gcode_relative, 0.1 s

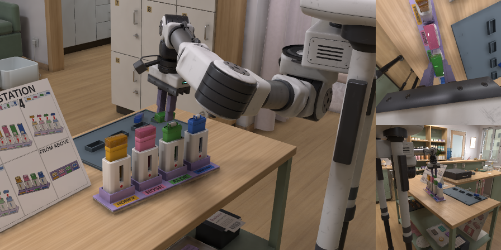R 575 67 198, 9 0 -100, 92 -39 8, 22. Base. Camera 18 1185 702, 37 -84 -39, -91 -42 5

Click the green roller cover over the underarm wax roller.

G91 G1 X-3.6 Y-6.5 Z-2.2 A0.1 B-2.0 C-0.5 S1.0
